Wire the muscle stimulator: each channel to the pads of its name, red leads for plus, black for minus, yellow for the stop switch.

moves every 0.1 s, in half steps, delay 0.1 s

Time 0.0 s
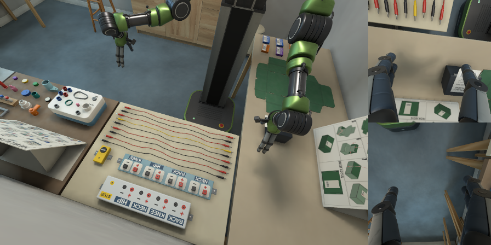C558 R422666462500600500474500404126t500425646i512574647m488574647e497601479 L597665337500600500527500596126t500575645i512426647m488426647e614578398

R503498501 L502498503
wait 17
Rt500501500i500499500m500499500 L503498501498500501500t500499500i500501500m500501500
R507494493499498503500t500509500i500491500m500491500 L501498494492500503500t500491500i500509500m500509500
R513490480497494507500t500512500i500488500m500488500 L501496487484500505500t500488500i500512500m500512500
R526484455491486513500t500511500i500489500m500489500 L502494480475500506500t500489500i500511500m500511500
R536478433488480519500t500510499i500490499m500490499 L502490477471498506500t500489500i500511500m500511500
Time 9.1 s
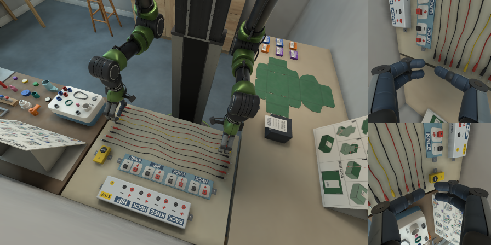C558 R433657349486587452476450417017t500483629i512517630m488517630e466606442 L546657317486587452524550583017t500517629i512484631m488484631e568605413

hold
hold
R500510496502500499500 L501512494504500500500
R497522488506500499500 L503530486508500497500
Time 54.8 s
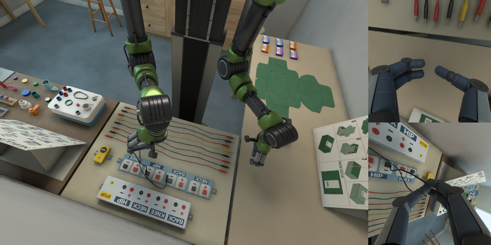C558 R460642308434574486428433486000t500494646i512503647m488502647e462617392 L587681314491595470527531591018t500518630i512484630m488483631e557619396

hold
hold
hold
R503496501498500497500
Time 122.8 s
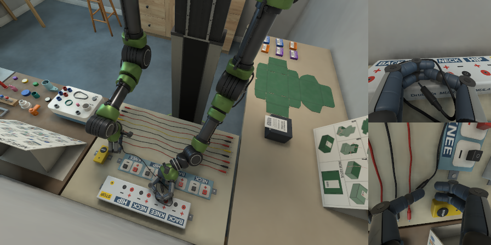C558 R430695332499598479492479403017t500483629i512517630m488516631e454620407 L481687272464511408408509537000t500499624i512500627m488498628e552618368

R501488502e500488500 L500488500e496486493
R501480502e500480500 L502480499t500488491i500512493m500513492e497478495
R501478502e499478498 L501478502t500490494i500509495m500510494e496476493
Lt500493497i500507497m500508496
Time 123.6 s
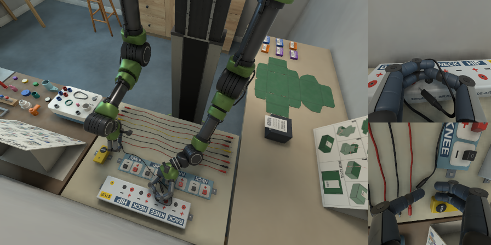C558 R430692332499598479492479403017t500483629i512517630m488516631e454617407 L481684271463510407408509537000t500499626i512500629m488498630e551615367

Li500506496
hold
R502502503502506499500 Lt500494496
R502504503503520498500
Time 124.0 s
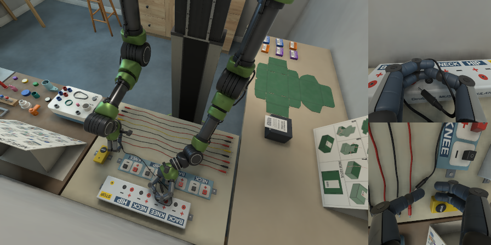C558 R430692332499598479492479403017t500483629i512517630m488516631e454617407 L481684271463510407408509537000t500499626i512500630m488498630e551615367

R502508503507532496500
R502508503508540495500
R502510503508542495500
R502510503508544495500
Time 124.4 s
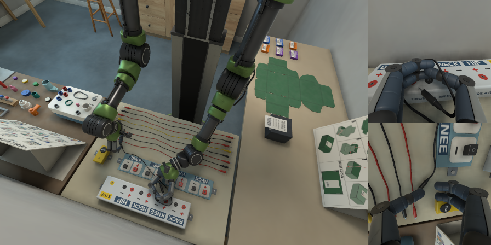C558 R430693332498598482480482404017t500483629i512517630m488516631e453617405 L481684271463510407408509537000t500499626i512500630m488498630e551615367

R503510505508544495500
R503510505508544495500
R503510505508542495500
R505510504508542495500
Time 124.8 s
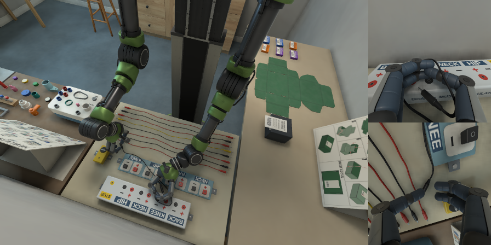C558 R431695333497599489452489413017t500483629i512517630m488516631e452616403 L481684271463510407408509537000t500499626i512500630m488498630e551615367

R505510504508542495500
R505510504508542495500
R503510505508544495500
R503510505508544495500
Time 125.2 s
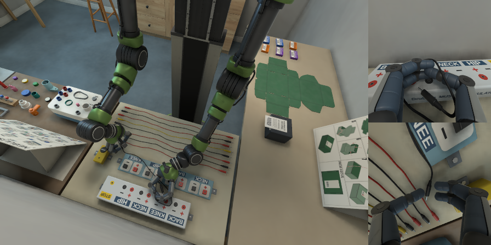C558 R431697334498600495431495427017t500483629i512517630m488516631e451616401 L481684271463510407408509537000t500499626i512500630m488498630e551615367

R502510503508536495500
R502514503505522497500
R501520502
R502526503
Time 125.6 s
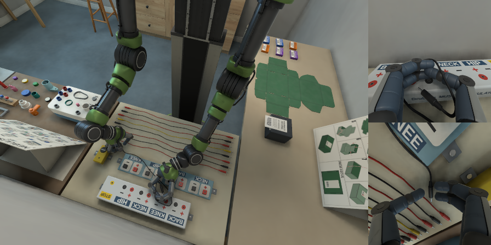C558 R432699334500600500417500444017t500483629i512517630m488516631e450616399 L481684271463510407408509537000t500499626i512500630m488498630e551615367

R499526503
R498524504m500503501
R497520502t500504501i500495500m500496501
Rt500503502
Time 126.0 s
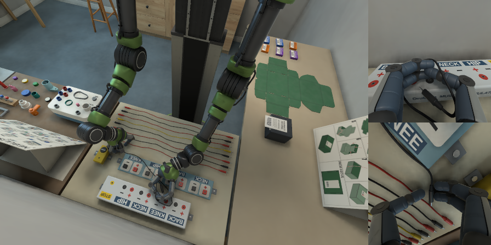C558 R432702334500600500417500445015t500483628i512517630m488514630e449615398 L481684272463510407408509537000t500499626i512500630m488498630e551615367

hold
Rt500502503i500496501m500496501
Ri500496501m500496501
Rt500497502i500496501
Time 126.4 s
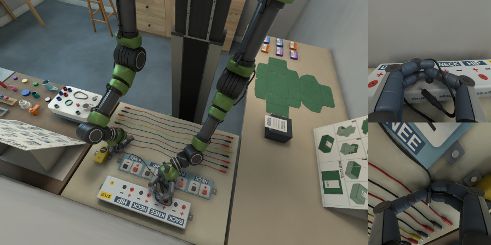C558 R432702334500600500417500445007t500487627i512512630m488510630e449615398 L481684271463510407408509537000t500499626i512500630m488498630e551615367

Rt500498502i500501501m500501501
R499518506t500501501i500499500m500499500
Rt500503500i500498499m500498499
Rt500504499
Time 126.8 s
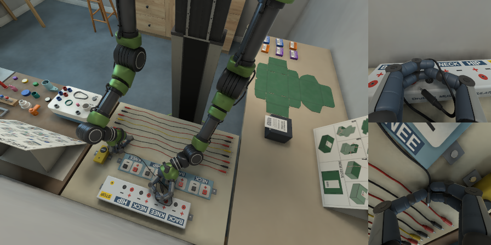C558 R432702334500600500416500445005t500487627i512510629m488508629e449615398 L481684271463510407408509537000t500499626i512500630m488498630e551615367

R499516506
R499510506t500503500
R499506506
R499504506
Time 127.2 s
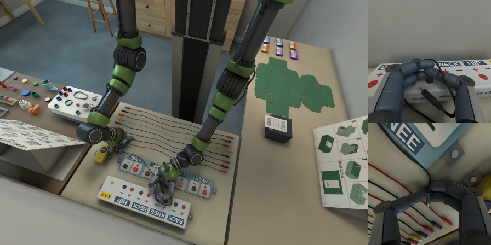C558 R432702334500600499417499445004t500488626i512510629m488508629e449615398 L481684271463510407408509537000t500499626i512500630m488498630e551615367

R499502506
hold
R499500506
hold
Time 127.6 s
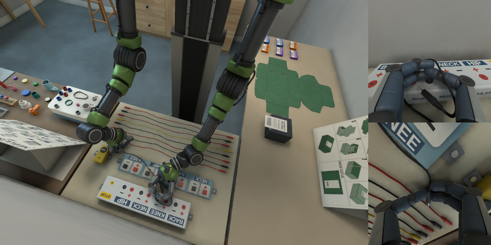C558 R432702334500600500416500445004t500488627i512510629m488508629e449616398 L481684271463510407408509537000t500499626i512500630m488498630e551615367

R499494506
R500486504i500497499m500497499
R499474503498500501500t500503499
R501460502496500505500i500498499m500498499
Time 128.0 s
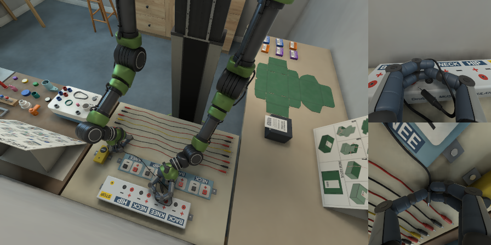C558 R432701334500600500416500445004t500488627i512510630m488508630e449616399 L481684271463510408408509537000t500499626i512500630m488498630e551615367

R502458503i500498499m500497499
R502470503496500505500i500497499
R501486502
hold
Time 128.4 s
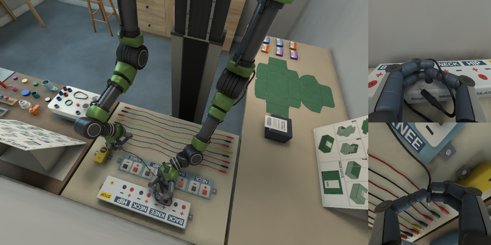C558 R432695334498600498416497445004t500488628i512510630m488508630e451616402 L481684271463510407408509537000t500499626i512500630m488498630e551615367

hold
Rt500504499
R501496502t500508496i500493496m500493496
R503492501494500499500t500515490i500488493m500487492
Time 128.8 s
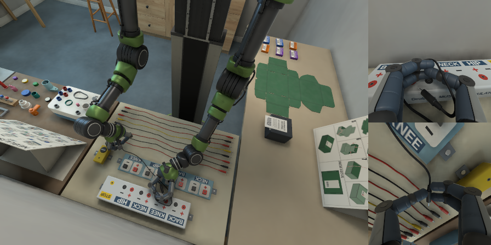C558 R432695334497600497416496445003t500489628i512509630m488508630e451616403 L481684271463510407408509537000t500499626i512500630m488498630e551615367

R503484501486502497500t500515489i500487492
R503472501475504494500t500512492i500490494m500488493
R506464501467506492500i500489494
R506456501459508490500
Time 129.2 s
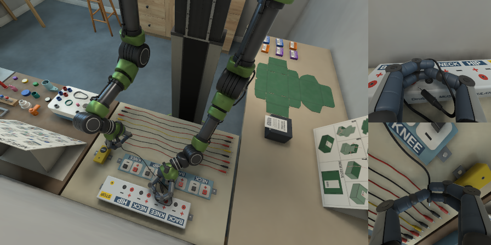C558 R432692334499599488416493447000t500491626i512508630m488508630e452617406 L481684271463510407408509537000t500499626i512500630m488498630e551615367

R507456500458508489500t500512492i500489493m500487492
R508458495458508489500
R509464487458508486500t500513491i500488492m500486491
R508470483458508486500
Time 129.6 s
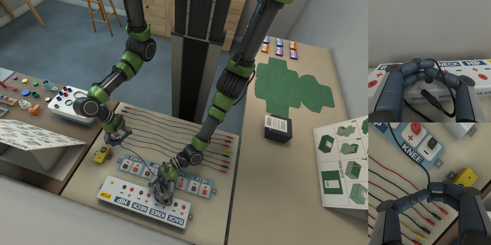C558 R433684333504593464413486453000t500491626i512508630m488508630e458617417 L481684271463510407408509537000t500499626i512500630m488498630e551615367

R509474480457506484500t500514490i500487492
R508476479457506484500
R510476478457508484500t500515489i500487491m500485490
R510476478459508483500
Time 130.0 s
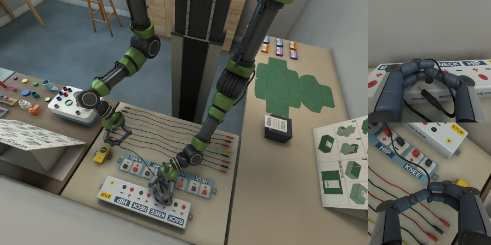C558 R435679328511581442410484461000t500491626i512508630m488508630e462616422 L481684271463510407408509537000t500499626i512500630m488498630e551615367

R511476476458508486500t500516489i500486491m500484490
R510474475458510486500
R510474475458510489500t500517488i500485490m500483489
R510472475458510489500
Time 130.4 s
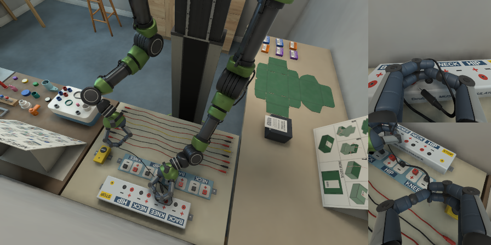C558 R436675323513563424406483470000t500491626i512508630m488508631e465616425 L481684271463510407408509537000t500499626i512500630m488498630e551615367

R511472472458510489500t500517486i500484489
R512472474458512489500
R512476474459512490500
R512482478460514492500
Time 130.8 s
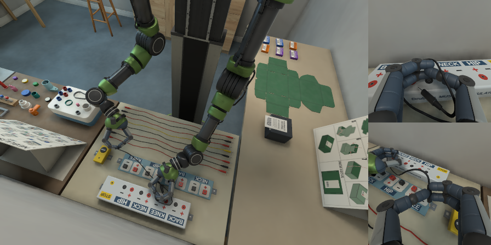C558 R438670318512544411404483479000t500491626i512508630m488508631e467615427 L481684271463510407408509537000t500499626i512500630m488498630e551615367

R511488484460516492500
R511496488461520491500
R512504493464522492500
R514508492465524493500
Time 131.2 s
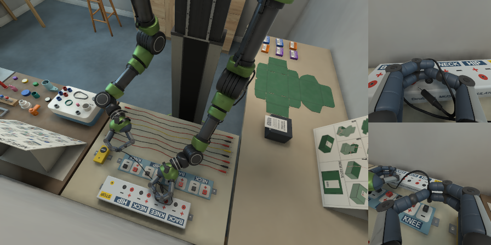C558 R439668315504521402402484492000t500491626i512508630m488508631e468615428 L481684271463510407408509537000t500499626i512500630m488498630e551615367

R512514490470526497500
R510526482476526499500
R506544475486524500500
R500564469496520500500
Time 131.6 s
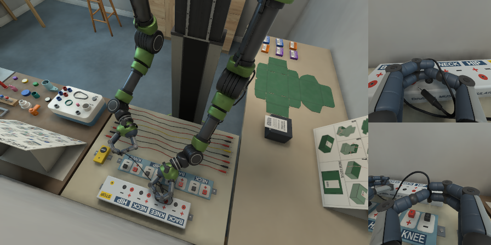C558 R441670312488502401402487511000t500491626i512508630m488508631e465615429 L481684271463510407408509537000t500499626i512500630m488498630e551615367

R497570469503514501500
R498560478506508499500
R499540487506504499500
R501520497
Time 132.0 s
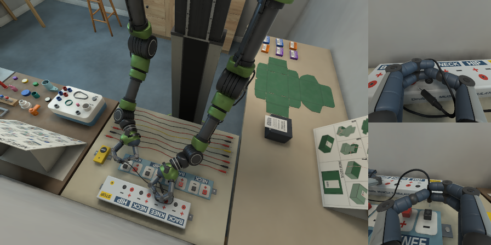C558 R440682307480502402403487519000t500491626i512508630m488508631e459617421 L481684271463510407408509537000t500499626i512500630m488498630e551615367

hold
hold
hold
hold
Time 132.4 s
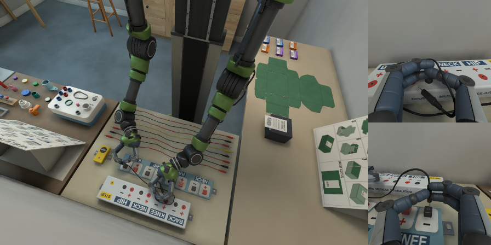C558 R440683307480504402403487520000t500491626i512508630m488508631e458617419 L481684271463510407408509537000t500499626i512500630m488498630e551615367

hold
hold
hold
L502498503
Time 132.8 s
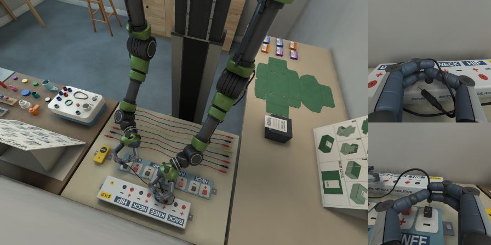C558 R440683306480504402403487520000t500491626i512508630m488508631e458617419 L481684271463510407408509537000t500499626i512500630m488498630e551615367

hold
hold
hold
R501504506491500494500
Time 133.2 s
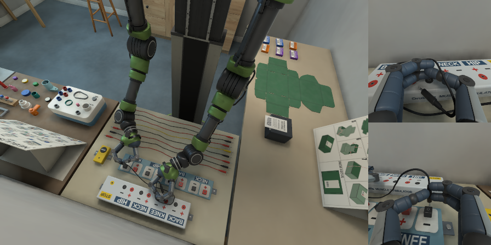C558 R440683307480504402403487520000t500491626i512508630m488508631e458617419 L481684272463510407408509537000t500499626i512500630m488498630e552615367

R503508512485500488500
R501510509486500490500
R501510502491500494500
R499508494
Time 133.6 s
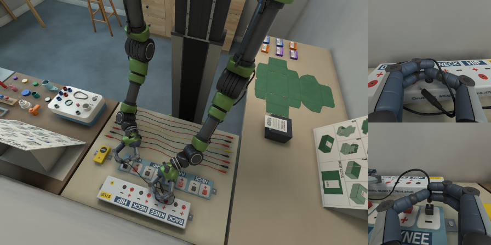C558 R441685308480498402402493520000t500491626i512508630m488508631e457617416 L481684272463510407408509537000t500499626i512500630m488498630e552615367

R500510493
R500508496
R500508500
R502508503
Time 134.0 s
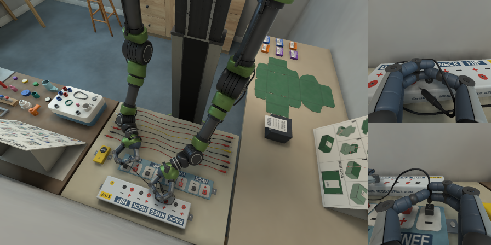C558 R440686307480497402402494520000t500491626i512508630m488508630e455617411 L481684272463510407408509537000t500499626i512500630m488498630e552615367

R502508503
R502508503
hold
hold
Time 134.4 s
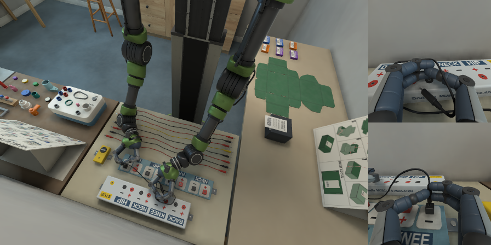C558 R440687307480497402402494520000t500491626i512508631m488508630e454617410 L481684272463510407408509537000t500499626i512500630m488498630e551615367

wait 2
R501504502t500515489i500486490m500484490
R501502502t500506496i500495495m500494495
R503498501506500499500t500495502i500505499m500504499
R502494499511500495500t500491503i500509500m500508500
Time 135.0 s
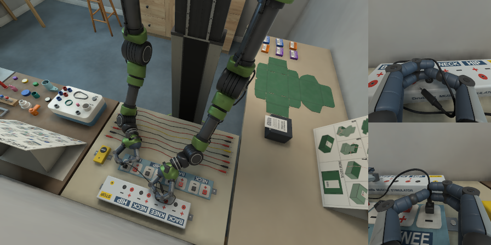C558 R440687307480497402402494520000t500491626i512508630m488508630e454617410 L481684272463510407408509537000t500499626i512500630m488498630e551615367

R502492499515500493500t500490504i500509501m500509501
R500490500515502493500t500492503i500506501
R501494502511502495500t500497501m500503500
R501496502t500501500
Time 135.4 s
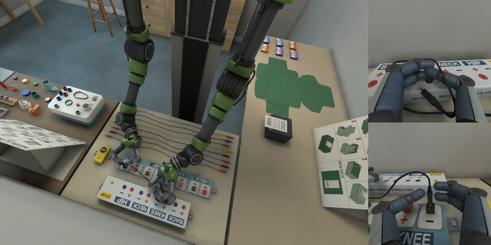C558 R440686306480505402402496520017t500482630i512516631m488517631e457617416 L481684272463510407408509537000t500499626i512500630m488498630e552615367

R500498500502500499500t500501500m500499500
hold
hold
hold
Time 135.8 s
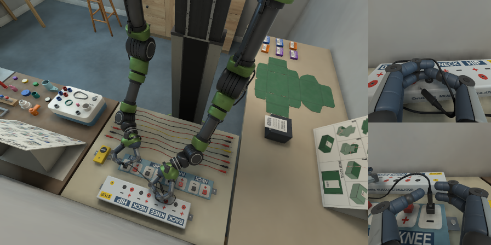C558 R440686306479508403402496520018t500482630i512517631m488517631e457617417 L481684272463510407408509537000t500499626i512500630m488498630e552615367

hold
R500498500
R499498498t500505500i500496500m500496500
Ri500495500m500495500
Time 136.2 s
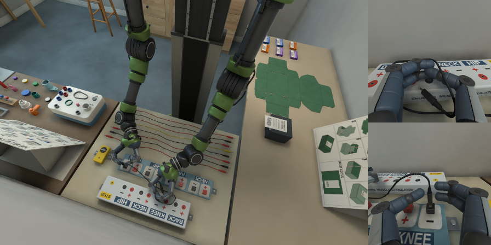C558 R440686306479508403402496520017t500482630i512517631m488517631e457617417 L481684272463510407408509537000t500499626i512500630m488498630e552615367

Rt500505500i500495500m500495500
Rt500505500i500495500m500495500
Rt500505500i500495500m500495500
Rt500500499i500495500m500499500
